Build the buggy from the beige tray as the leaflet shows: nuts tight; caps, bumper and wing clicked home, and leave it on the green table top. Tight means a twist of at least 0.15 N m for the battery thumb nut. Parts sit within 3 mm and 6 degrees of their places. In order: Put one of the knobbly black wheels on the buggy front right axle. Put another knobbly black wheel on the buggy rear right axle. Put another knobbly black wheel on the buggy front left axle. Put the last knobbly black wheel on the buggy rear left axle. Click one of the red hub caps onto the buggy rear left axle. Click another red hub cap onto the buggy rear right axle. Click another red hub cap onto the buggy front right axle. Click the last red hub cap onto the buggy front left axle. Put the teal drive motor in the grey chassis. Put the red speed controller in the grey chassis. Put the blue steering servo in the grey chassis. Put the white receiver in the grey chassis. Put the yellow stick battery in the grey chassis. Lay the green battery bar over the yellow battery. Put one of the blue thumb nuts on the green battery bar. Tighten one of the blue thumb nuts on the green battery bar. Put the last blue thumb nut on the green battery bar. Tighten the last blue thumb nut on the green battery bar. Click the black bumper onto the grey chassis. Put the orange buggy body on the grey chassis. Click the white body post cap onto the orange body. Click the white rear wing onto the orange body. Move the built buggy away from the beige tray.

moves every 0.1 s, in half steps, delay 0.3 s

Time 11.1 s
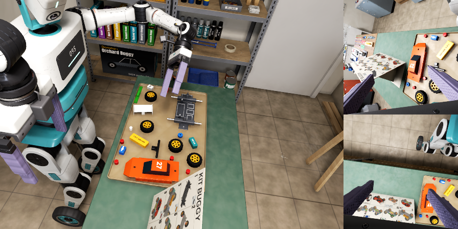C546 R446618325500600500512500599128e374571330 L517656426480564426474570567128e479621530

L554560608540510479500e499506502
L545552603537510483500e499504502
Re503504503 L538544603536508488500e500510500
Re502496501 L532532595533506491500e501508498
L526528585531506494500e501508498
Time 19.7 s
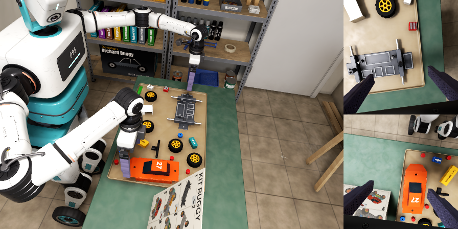C546 R486677364500600500512500599128e433625313 L545690493500600500511500599128e480628530

L500526500498500499460
L498500499498500499460
L498500499500500500460
L500502500500500500460
L500500500500500500467
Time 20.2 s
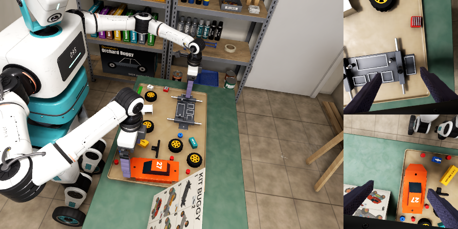C546 R486677364500600500512500599128e433625313 L545705493500600500511500599088e479635530

hold
hold
hold
L500524500
L500548500
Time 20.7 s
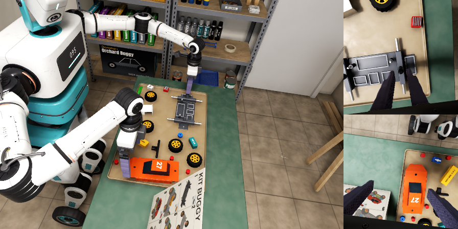C546 R486677364500600500512500599128e433625313 L545705493500600500511500599027e479635530

L500556500
L503550500
L500542500
L500534500500502500473
L500518500
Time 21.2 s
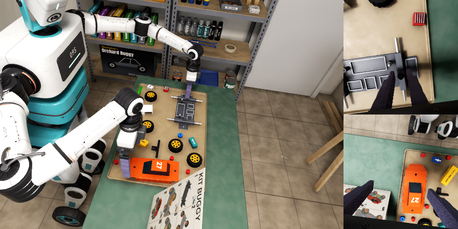C546 R486677364500600500512500599128e433625313 L545716493500600500511500599027e479640529

L500506500500500500500
hold
hold
hold
R504506501500506500460 L498496499500498500500
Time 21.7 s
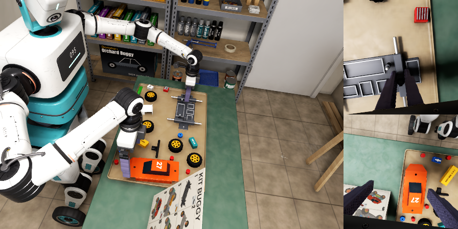C546 R486677364500600500512500599128e433625313 L545721493500600500511500599017e479642528

R532528511500542500460 L491476495500490500500
R562554519500580500460 L480454489500480500500
R574566523500598500500e555514537 L458444479499460502500
R575566525498600499460e551516539 L437444470499440502500
R576564523500600497473 L425448465497430500500
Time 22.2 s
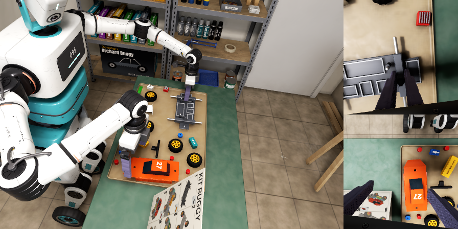C546 R491681365500600500534500594128e435626314 L543718492500600501506499600017e479641529

R574566523500596497500 L422450463497428500500
R559564519500576497500 L422450463497428503500
R541558513500552497500 L422450463497426503500
R522536505500528497500 L423448461497426500500
L423448461497428500500e495480509
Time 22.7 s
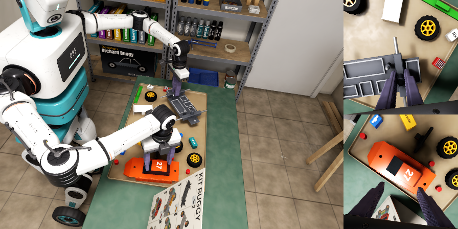C546 R511700372499600500595501530077e450632327 L525703484501600501449500586017e475636539

L424450464497428503500e498478506
L429458466499432502500
L447482473499450502500
L468500482497468500500
L483504492
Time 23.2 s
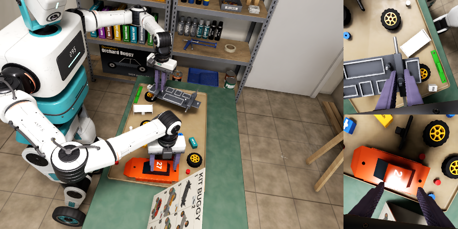C546 R515706373500600500599500512077e453635331 L504690474500600501405500532017e473631542

L497500497500496500500
R500500500 L501500498
hold
L500498500500500497500 B500500501
B500500510
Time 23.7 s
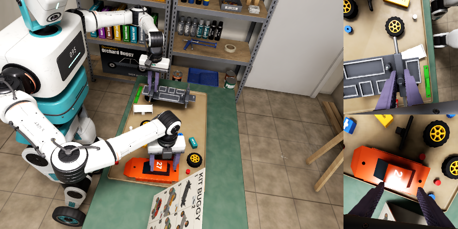C546 R515706373500600500599500513077e453635331 L498689471499600500401499512017e474631541

B500500526
R500500503 L500500503 B500500543
R501500506 B500500556
B500500561
L499498502 B500500559
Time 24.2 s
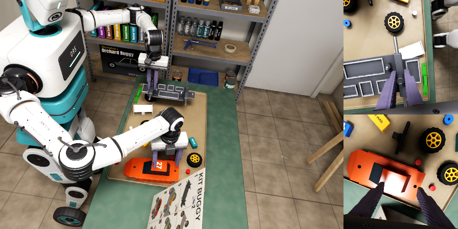C546 R518706380500600500598500518077e457635333 L496689476500600500400500507017e470631544

L500498500 B500500551
B500500537
B500500519
R501500496
L503498497
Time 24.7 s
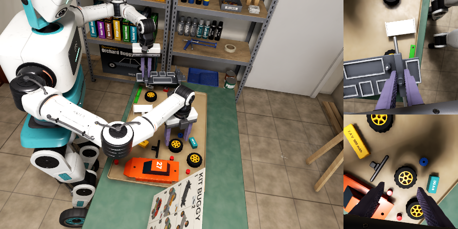C546 R528706410500600500592500538077e479635351 L486690499500600500401500485017e446631560

hold
L500498500
hold
hold
R500502500
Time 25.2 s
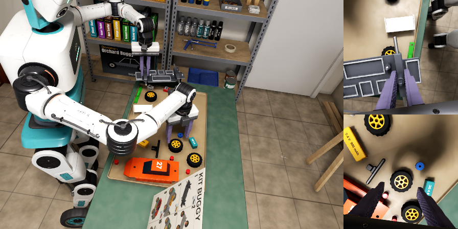C546 R529706412500600500592500540077e482635353 L485690500499600500401500484017e442631561

R499508504
R499516507
R501528506
R502540501
R500548500
R498550499
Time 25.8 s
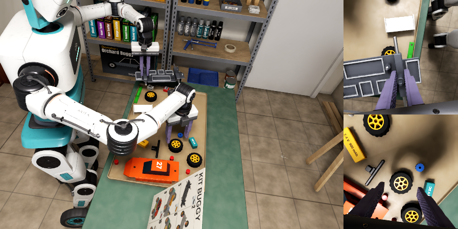C546 R529708413500600500592500540077e482636354 L485690500500600500401500484017e442631561

R498546499
R500538500500500500460
R500520500500500500460
R502506501501500498460
R500500500501500498460
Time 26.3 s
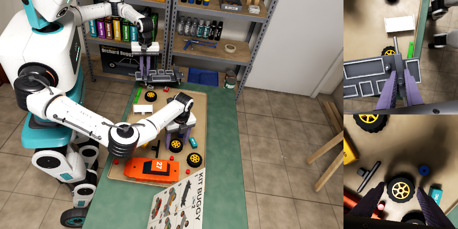C546 R529721413500600500592500540077e482642356 L485690500500600500401500484017e442631561

R500500500500500500490
R500500500500500500490
R500496503502500501490 L500494500
R502472517510502500500 L503470503
R502448535522504502500 L506442505
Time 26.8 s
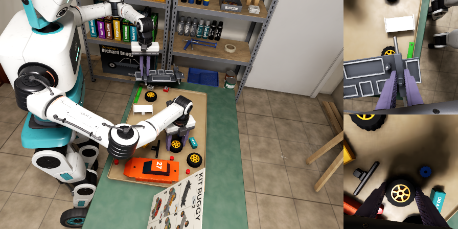C546 R529723413500600500592500540065e481643356 L485690500500600500401500484017e442631561

R502440561538506507500 L507430508
R505444583552508511500 L507436508
R507448593560508512500 L505462504
R506446595560508512500 L502486501
R506442595560508515500
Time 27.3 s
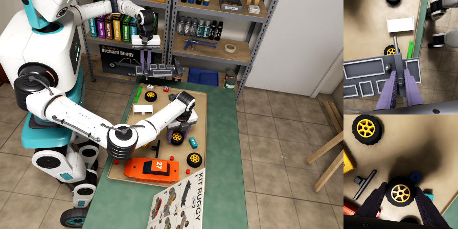C546 R529714421497599516593496537065e481641354 L486679501500600500401500484017e443627561

R507440593560508515500
R509440592560508515500
R507440590560506515500
R507438587559506516500
R508436586557506518500
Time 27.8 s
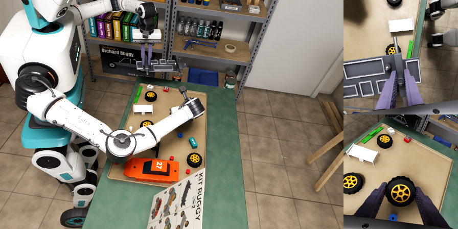C546 R531698447488574567596492526065e479649355 L487674502500600500401500484017e443625560

R506436585557504518500
R506440582556502517500
R502454574543502514500
R498470563528502510500
R498484537
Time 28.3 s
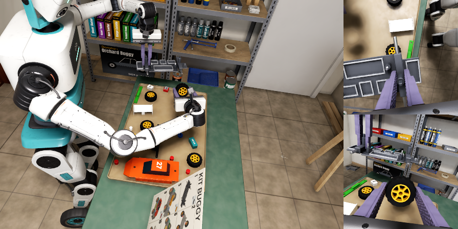C546 R533679473483519597598497518065e478664374 L487674502500600500401500484017e443625560

hold
R500500500500500500500
hold
hold
R499500507
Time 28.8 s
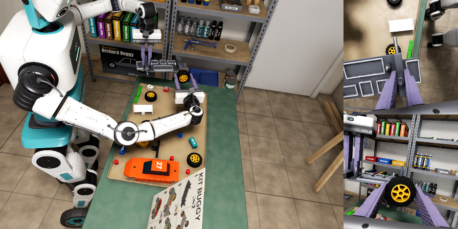C546 R533674484484500599599500516065e478666382 L487674502500600500401500484017e443625560

R496500515
R495500522
R497500523
R497498516
hold
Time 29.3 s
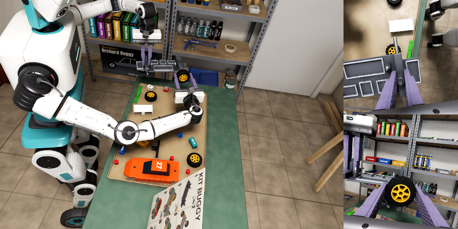C546 R532674486483500599599500517065e478666383 L487675502500600500401500484017e443625560

hold
hold
R497498488
R500498474
R501500480
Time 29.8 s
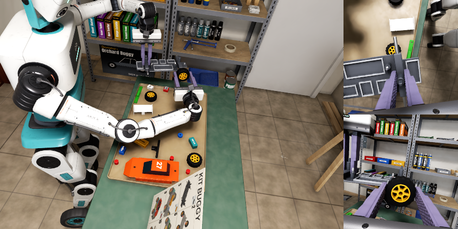C546 R532674488484501599599500516065e478666385 L487675503500600501402500481017e443625561

R501500493
hold
hold
R500500503
R501500508
R499500517
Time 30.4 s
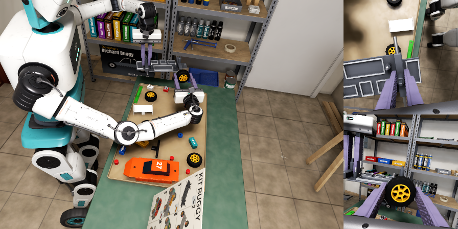C546 R532674485483500599599500517065e478666383 L487675502500600500401500484017e443625560

R495500522
R495500516
hold
R500500500
hold
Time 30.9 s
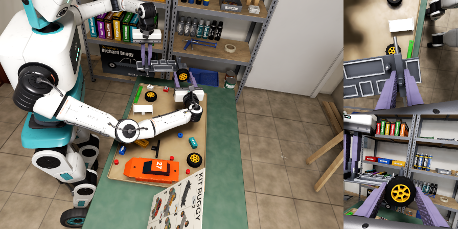C546 R532674488483500599599500517065e478666385 L487675502500600500401500484017e443625560

R500498503
R497498513
R496500525
R496500530
R496500527500500500510
R497500516500500500509
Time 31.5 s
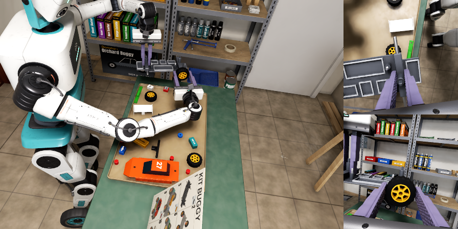C546 R532674490483500599599500517065e478666386 L487674502500600500401500484017e443625560

R499500504
hold
hold
hold
R501500493 L500504500
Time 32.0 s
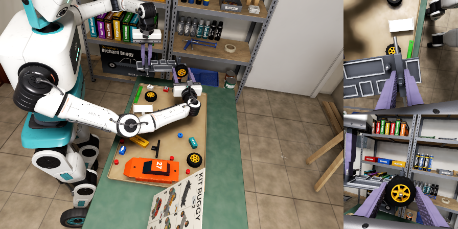C546 R531674496483500599599500517071e478665390 L487675502500600500401500484017e443625560

R506504461497500497500 L500528500500500497500
R513510423491500492500 L499554502
R517524399475498483500 L499566502
R519538387459496472503 L500560503
R520548383449492464500 L500536503
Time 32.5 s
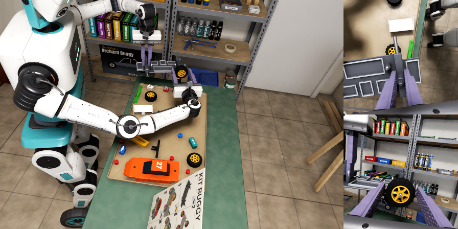C546 R532674492483501599599500517074e478665388 L487677502500600500401500484017e443626561

R520552380443488462500
R521554378442486464500
R522552374441482465500
R523550372439478467500
R523548372440476470500
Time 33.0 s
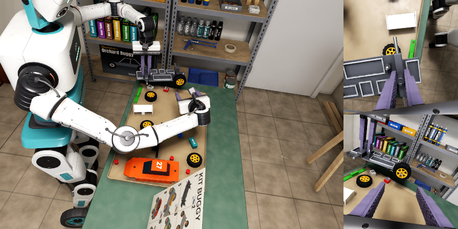C546 R538686458485548586594479528077e481653364 L486690503500600500401500484017e441632562

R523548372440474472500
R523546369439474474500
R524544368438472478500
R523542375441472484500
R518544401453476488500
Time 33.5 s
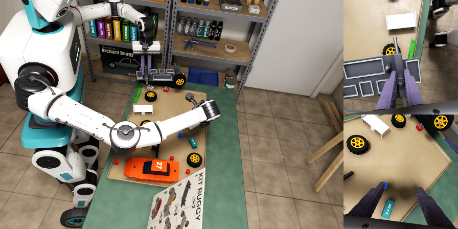C546 R545700422492590544576477560077e483641358 L486690503500600500401500484017e441632562

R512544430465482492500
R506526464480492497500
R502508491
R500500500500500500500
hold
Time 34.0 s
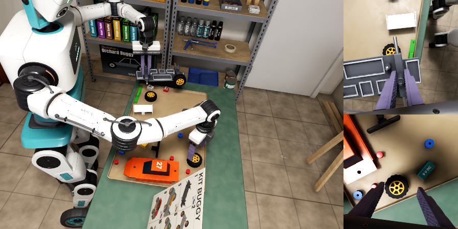C546 R550712395500600501559500581077e484638360 L486690503500600500401500484017e441632562

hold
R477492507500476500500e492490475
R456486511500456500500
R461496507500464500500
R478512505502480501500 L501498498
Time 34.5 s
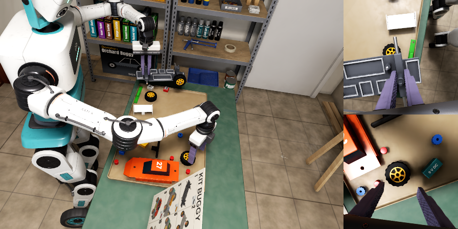C546 R550712395500600500559500581077e484638360 L486690503500600500401500484017e441632562

R492514504502492501500
hold
R500498500500500500500
hold
L500498500
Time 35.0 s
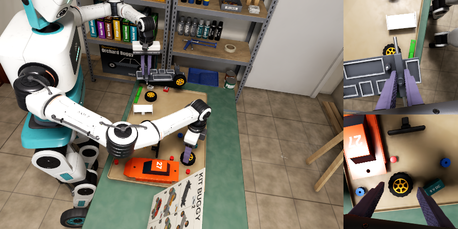C546 R543712397500600500536500593077e481638353 L487690502500600500401500484017e441632562

R500500500
R500514500
R500538500
R498550499
R500548500
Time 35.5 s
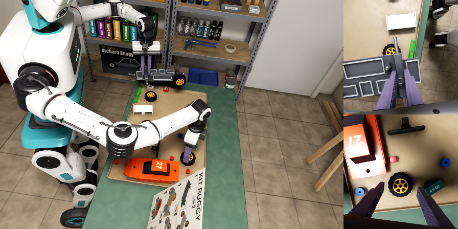C546 R543712397500600500536500593077e481638353 L486690502500600500401500484017e441632562

R500532500500500500460
R500514500500500500460
R500502500500500500460
hold
R500500500500500500460
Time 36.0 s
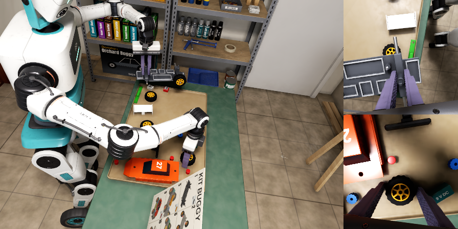C546 R543723397500600500536500593077e481642355 L486690502500600500401500484017e441632562

R500500500500500500490
R500480500500500500490 L501498498
R499446502500500500490 L503498497
R492426514507506501500 L503498497
R474430536520514503500
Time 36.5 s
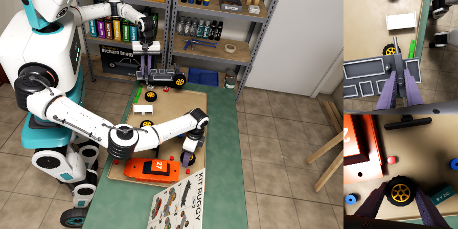C546 R543723397500600500536500593065e481643355 L486690502500600500401500484017e441632562

R459448564537522509500
R444468589549532516500
R435480604555536521500
R434480608558536524500
R433478605557534528500
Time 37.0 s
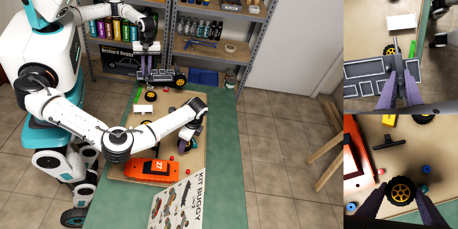C546 R536706407497598520549484586065e479638349 L487690502500600500401500484017e442632561

R435476604556532532500
R435474604556528535500
R433472603557526538500e469550488
R434470601556522542500
R435470600555518544500
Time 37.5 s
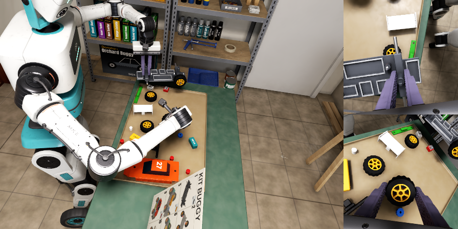C546 R517700436488572568579465550065e471649339 L487690502500600500401500484017e442632561

R435472597555514544500
R436470592552512544500
R447474585544508538500
R460482576531504528500
R476490552517500517500
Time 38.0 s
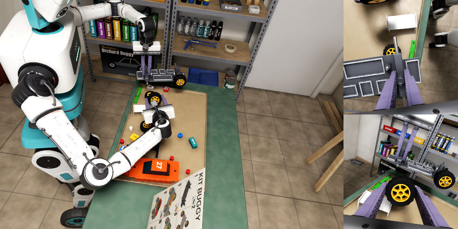C546 R499692463483523596597485520065e462666341 L487690502500600500401500484017e442632561

R490494522508500506500
hold
hold
hold
R497502507
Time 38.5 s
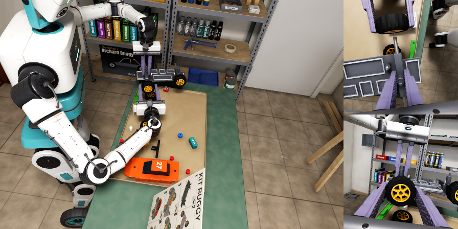C546 R491688477484499599599500516065e457680351 L487690502500600500401500484017e442632561

R496502515
R495500522
R497500523
R497500516
hold
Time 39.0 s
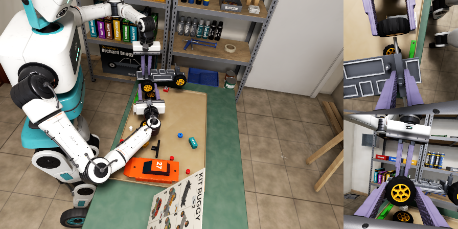C546 R491689479484500599599500516065e457681352 L487690502500600500401500484017e442632561

hold
hold
hold
hold
R497500513
